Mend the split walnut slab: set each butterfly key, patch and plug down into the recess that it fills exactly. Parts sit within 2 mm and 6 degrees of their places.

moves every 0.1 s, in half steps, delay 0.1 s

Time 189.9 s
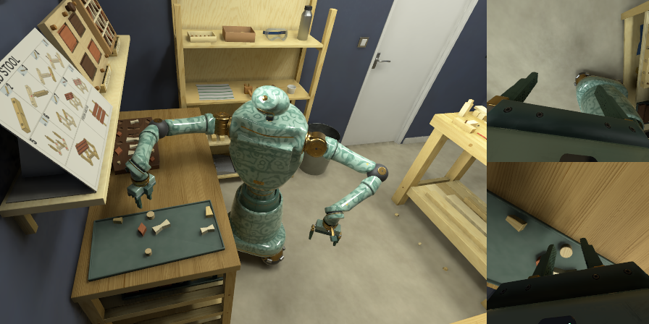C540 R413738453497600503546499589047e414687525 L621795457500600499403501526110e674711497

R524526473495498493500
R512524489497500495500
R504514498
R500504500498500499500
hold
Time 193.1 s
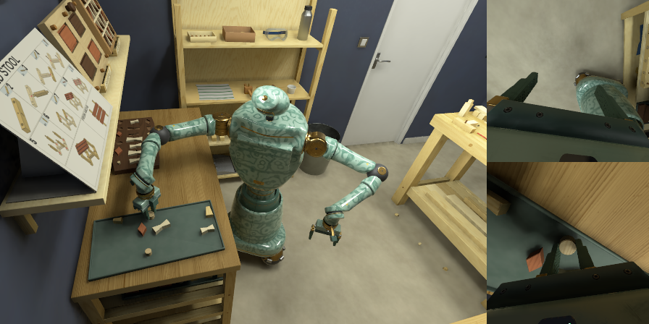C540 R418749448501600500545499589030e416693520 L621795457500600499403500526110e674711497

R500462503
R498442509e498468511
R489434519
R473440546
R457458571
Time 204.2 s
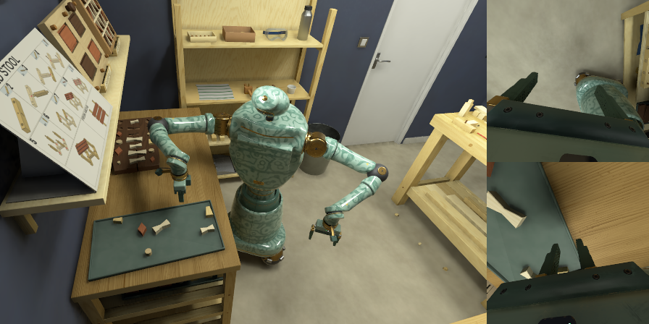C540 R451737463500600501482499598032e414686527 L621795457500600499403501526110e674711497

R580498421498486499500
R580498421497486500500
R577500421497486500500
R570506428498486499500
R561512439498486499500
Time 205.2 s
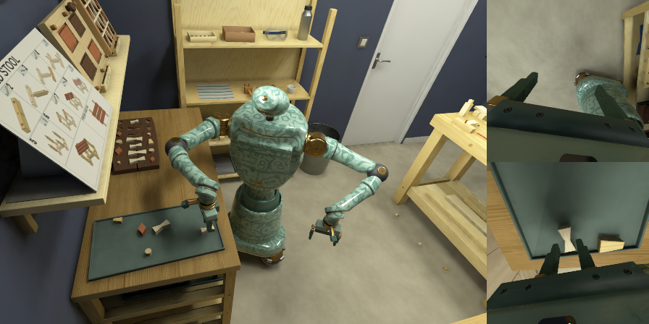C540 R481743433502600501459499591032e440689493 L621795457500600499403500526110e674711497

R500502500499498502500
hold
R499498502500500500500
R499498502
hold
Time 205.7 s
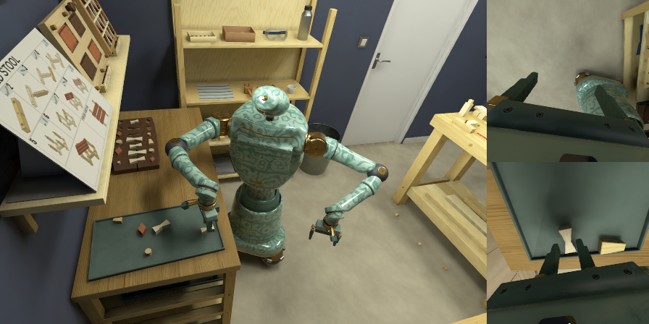C540 R481743433501600501458500591032e440690493 L621795457500600499403500526110e674711497

hold
R499510502
R499520502
R499522502
R499518502
R500514503
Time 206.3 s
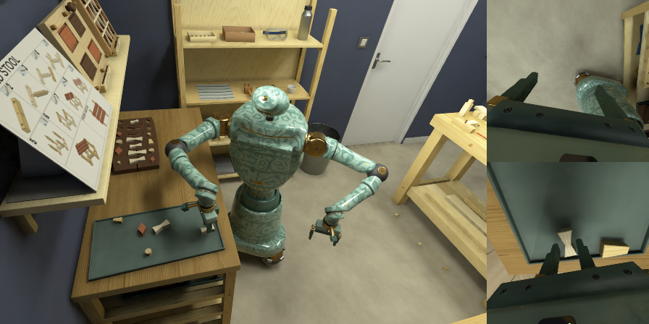C540 R481747433501600501459500591032e440692493 L621795457500600499403500526110e674711497

R500506500
R500502500
hold
hold
R500498500500500500468
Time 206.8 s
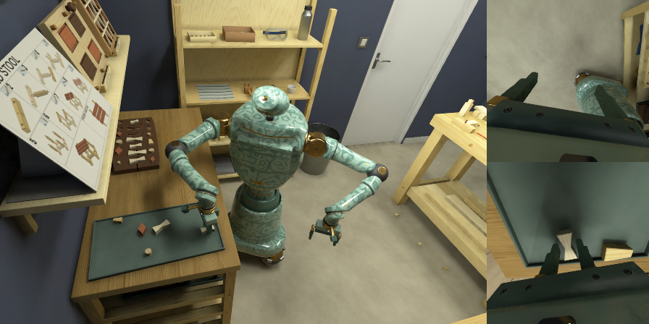C540 R481749433501600501459500591032e440694493 L621795457500600499403500526110e674711497

hold
hold
hold
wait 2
R499482502
R499462504e500470503
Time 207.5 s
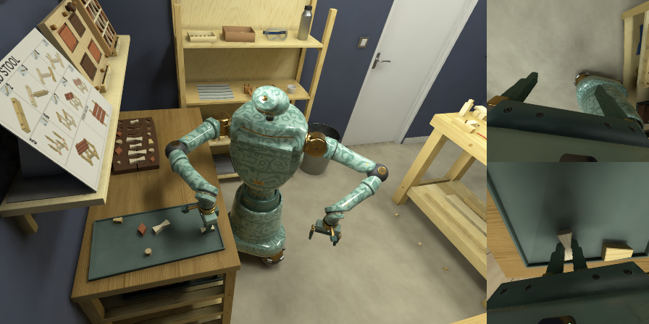C540 R481749433501600501459500591016e440694493 L621795457500600499403500526110e674711497

R495442509
R487432518
R466444542
R446462565
R435480578
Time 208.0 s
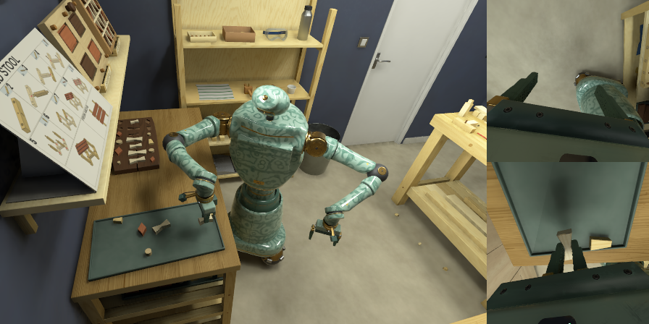C540 R477735437501600500458500591016e436684497 L621795457500600499403500526110e673711497

R432492581
R432500584
R432500584
R431500583
R431500583
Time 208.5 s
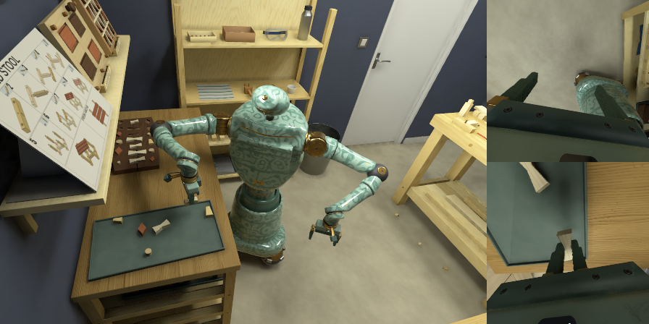C540 R459732459501600500459500591016e418684519 L621795457500600499403500526110e674711497

R432502584
R432500584
R432500581
R432500581502498501500
R431500583
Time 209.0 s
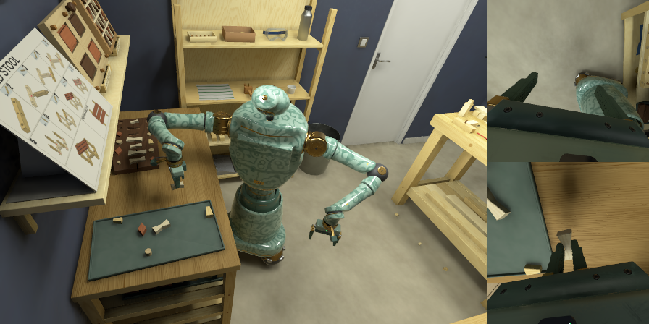C540 R440732481501600500459500591016e408688546 L621795457500600499403500526110e674711497

R431500583
R429502584
R432502584
R434500585
R435500587e523526586
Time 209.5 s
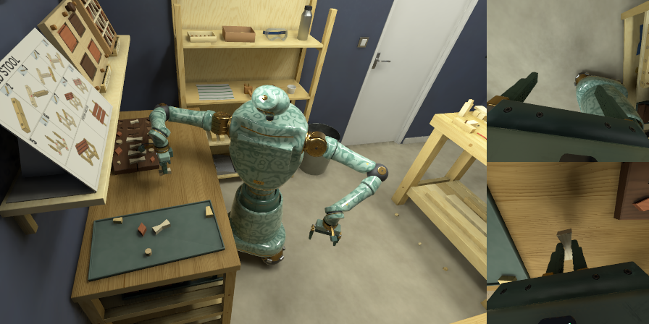C540 R421732504501600500458500591016e409694573 L621795457500600499403500526110e674711497

R438500587e527530576
R438502587501500498500
R435502590e534510567
R435502590e537494567
R437500588e537488561
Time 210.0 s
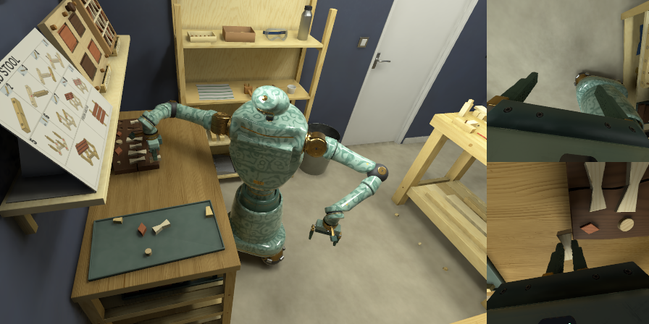C540 R404732527502600500458501591016e417700594 L621795457500600499403500526110e674711497

R437498588e535488551
R437498591e533494544
R437502588e528502535
R438500587e525498529
R437500588502498501500
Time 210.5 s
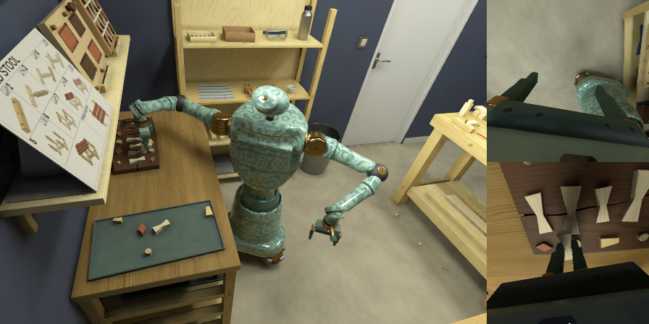C540 R387732550502600500458501591016e426698608 L621795457500600499403500526110e674711497

R437500588
R438502587
R438500587e502500501
R439500585
R443504578
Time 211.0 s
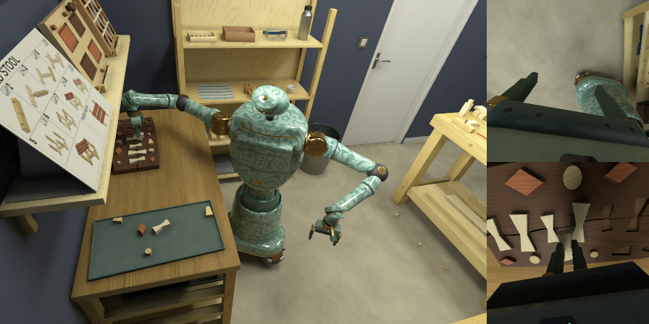C540 R370732574502600500457501590016e428698610 L621795457500600499403500526110e674711497

R449510567
R462518549
R477524533
R487520515
R495512503
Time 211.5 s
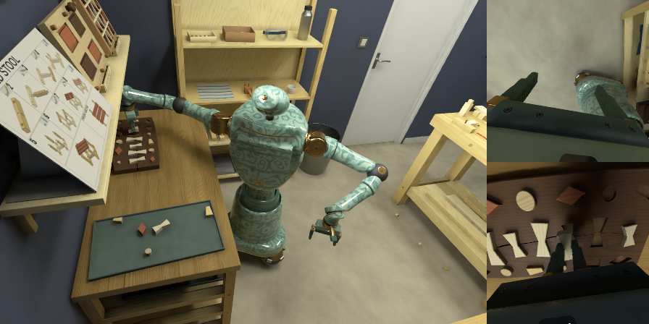C540 R358736590501600500457500590016e425701606 L621795457500600499403500526110e674711497

R500506500
hold
hold
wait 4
R500506500
R498514499e501518496
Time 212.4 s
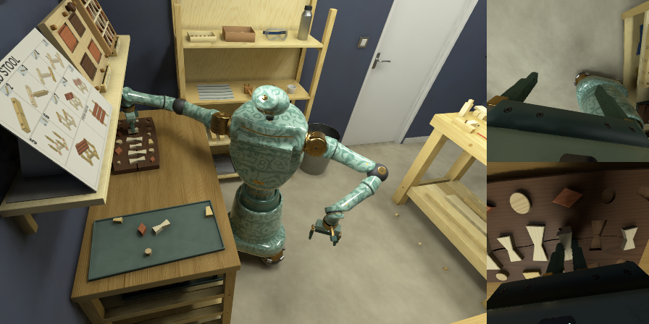C540 R358738591501600500457500590016e425702606 L621795457500600499403500526110e674711497

R498516499499500502500e501518498
R500512500
R502508501
R500510500
R500510500
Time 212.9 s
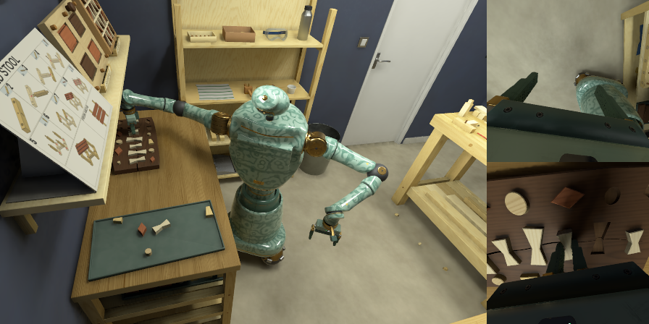C540 R357741591500600500457500590016e426705606 L621795457500600499403500526110e674711497

R500516500
R500522500
R500526500
R500522500
hold
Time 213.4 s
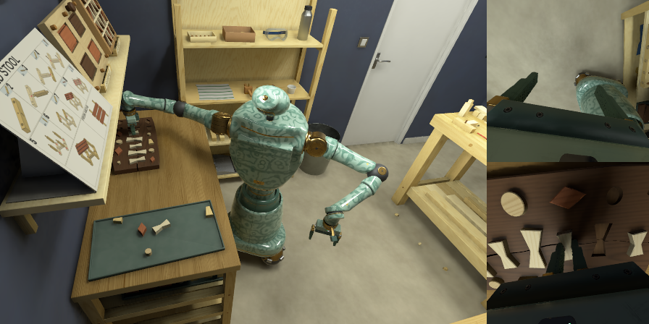C540 R357744591500600500457500590016e426707606 L621795457500600499403500526110e674711497

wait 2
R500514500
R500516500
R502518501
hold
R502516501
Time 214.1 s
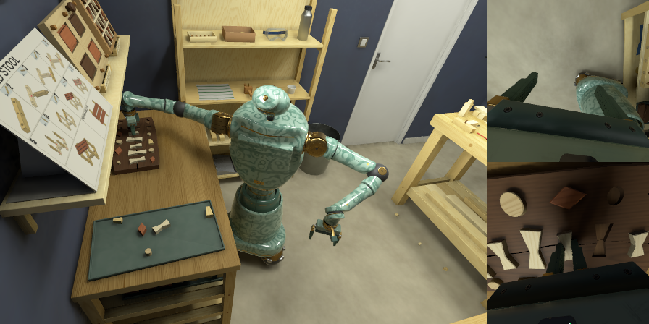C540 R357744591500600500457500590016e426707606 L621795457500600499403500526110e674711497

R502512501
R502510501
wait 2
R502506501
R502502501500500500510
R502500501500500500508
hold
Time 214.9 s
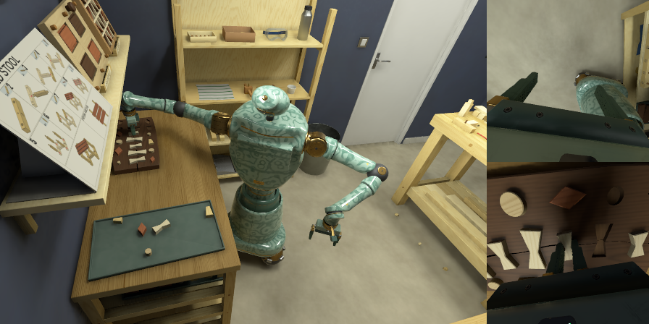C540 R357744591500600500457499590025e426707606 L621795457500600499403500526110e674711497

hold
R500500500
hold
hold
R501482498
R504466493
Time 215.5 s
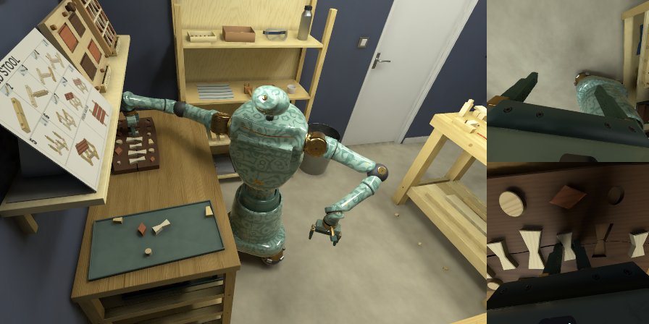C540 R357743591500600500457500590024e426707606 L621795457500600499403501526110e674711497

R515466471500498500500
R526474446500496500510e503488505
R537484424500494500500e502492504
R542492409498494499500e499486502
R546498405498496499500e497488497
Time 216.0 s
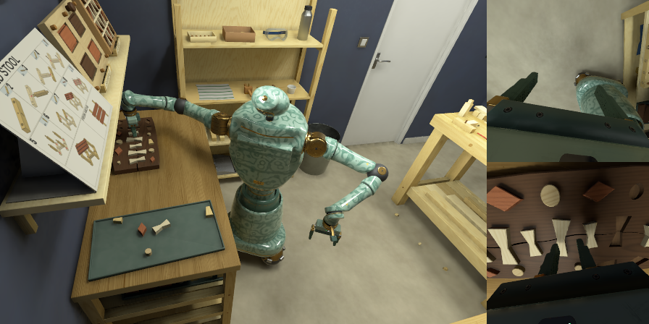C540 R364737577499600501454499589034e427703608 L621795457500600499403500526110e674711497

R548500402498496499500e489490488
R547500400498496499500
R546498402498496499500
R548498402498494499500
R547498403498494499500
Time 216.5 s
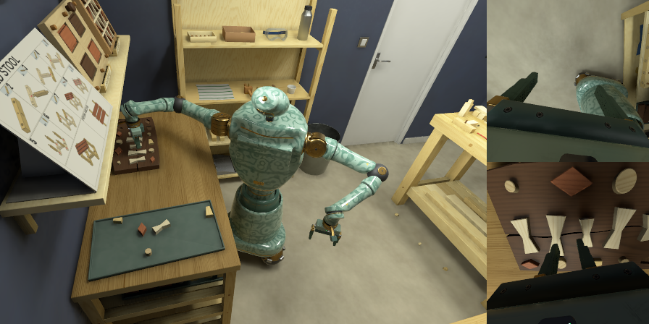C540 R377736551500600501450499587034e424699605 L621795457500600499403501526110e674711497

R547500400498496499500
R547500400500496500500e467494447
R544498403500496500500e468496443
R546496402498494499500e467496434
R547500403498494499500
